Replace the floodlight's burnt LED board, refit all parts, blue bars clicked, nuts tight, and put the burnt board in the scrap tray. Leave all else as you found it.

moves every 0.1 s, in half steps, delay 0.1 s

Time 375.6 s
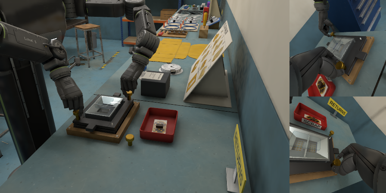C528 R441601410501600502557501418010t512525604i513557605m506538552r492535547l482535543e390520373 L483601442501600500571499570011t514476604i512443606m505462553r491465547l482465543e488535528

R494496499497568503500 L497496505501564502500
R496498501 L497496505501534502500
Rt499510497i502485496
Rt498512496i502484495
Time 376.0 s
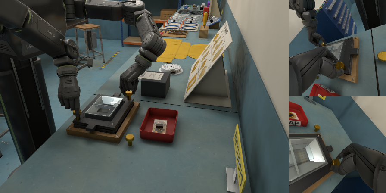C528 R441601410501600500523500403010t515524604i513556605m506538552r492536547l482535543e403509385 L483601442500600499591500541011t512475604i512442606m505462553r491465547l482465543e487539519

hold
hold
R497498503500500500500 L498498504500500500500
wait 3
R497498503498492501500t499507498i502491498e500494503 L498498504501492502500t501494498i502512497
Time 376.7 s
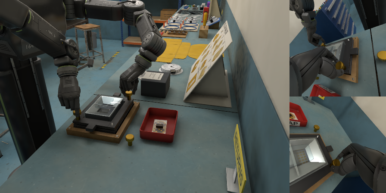C528 R441601410501600500523500403011t515524604i512556605m506538552r492536547l482535543e404509385 L483601442501600499591500541011t512475604i512443606m505462553r491465547l482465543e487539519

R495498504500482503500t500501500i500498500e497486505 L497496505503480500500t500499500i500502500
R495498504500452503500t500499500i500501500 L497496505503452500500t500501500i500499500
R495498504500422503500t500499500i500501500e459478479 L498498504503422500500t500501500i500498500
R497498503500390500500t499498500i500501500e421502446 L498498504501390502500t500502500i500499500e506462570
